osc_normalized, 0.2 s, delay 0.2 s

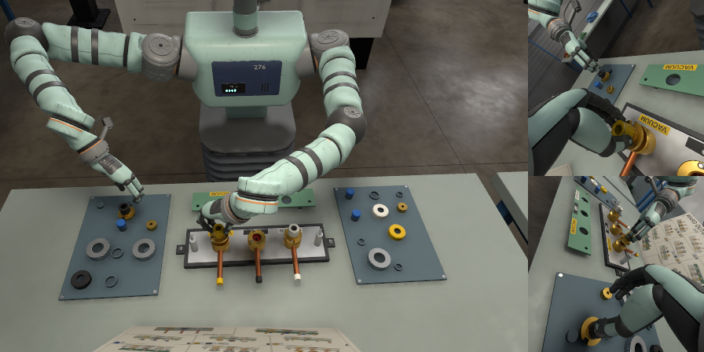R 427 -298 85, 0 0 -100, 62 78 0, 40, tips 13 13 105, 20 66 105, 6 65 105. L 541 -83 84, 0 1 -100, 38 92 1, 18, tips 13 -24 104, 19 -54 105, 5 -55 105. Base. Camera 988 -31 771, -65 7 -75, 7 100 2

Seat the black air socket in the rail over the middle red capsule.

[0.010, -0.013, -0.137, 0.003, 0.002, 0.008, 0.00, 0.000, 0.000, 0.000, 0.000, 0.000, 0.000, 0.000, 0.000, 0.000, 0.001, -0.001, -0.029, 0.002, 0.001, 0.007, 0.92, 0.000, 0.000, 0.000, 0.000, 0.000, 0.000, 0.000, 0.000, 0.000, 0.000, 0.000, 0.000]
